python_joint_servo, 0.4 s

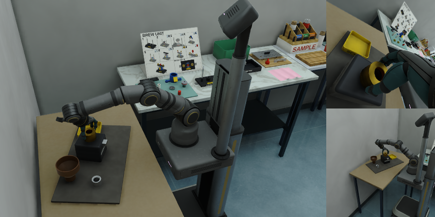R joints -12 43 -17 61 -16 101 129, 508 -64 147, 0 1 -100, -67 -74 0, 58, tips 13 3 105, 20 74 105, 5 74 105. Torso joints 508. Base. Camera 590 1037 1063, -30 -75 -59, -94 35 3
arm.servo_j([-0.210, 0.756, -0.301, 1.070, -0.282, 1.762, 2.258])
arm.gripper.move(0.058)
arm.move_thumb(0.013, 0.003, 0.105)
arm.move_index(0.020, 0.074, 0.105)
arm.move_middle(0.005, 0.074, 0.105)
torso.move(0.508)
base.move(0.000, 0.000, 0.000)

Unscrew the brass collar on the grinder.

arm.servo_j([-0.220, 0.737, -0.298, 1.101, -0.301, 1.733, 2.232])
arm.gripper.move(0.037)
arm.move_thumb(0.014, 0.027, 0.102)
arm.move_index(0.019, 0.060, 0.104)
arm.move_middle(0.005, 0.062, 0.103)
